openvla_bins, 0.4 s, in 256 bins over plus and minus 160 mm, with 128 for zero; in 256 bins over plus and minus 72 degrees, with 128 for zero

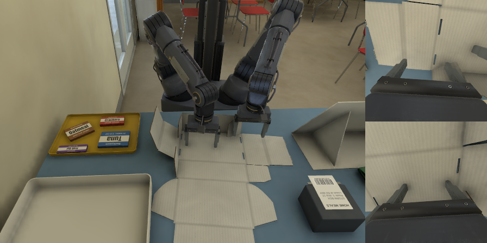R 72 84 925, -1 78 63, -100 -6 5, 101. L 260 46 938, -1 77 63, -100 -5 5, 100. Base. Camera 665, 1 -77 -63

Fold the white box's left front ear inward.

128 128 128 128 128 128 233 117 125 143 128 128 128 232 128 128 128
